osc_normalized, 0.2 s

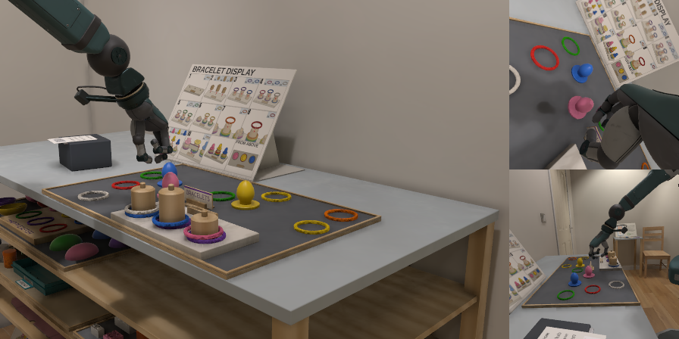R 429 318 890, 11 -21 -97, 52 85 -12, 6, tips 17 32 106, 18 62 108, 6 43 74. Base. Camera 551 -781 1135, 7 97 -23, 100 -7 0

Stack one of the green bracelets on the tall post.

[-0.038, 0.265, -0.056, 0.018, -0.040, 0.134, 0.88, 0.000, 0.000, 0.000, 0.000, 0.000, 0.000, 0.000, 0.000, 0.000, 0.000, 0.000, 0.000]
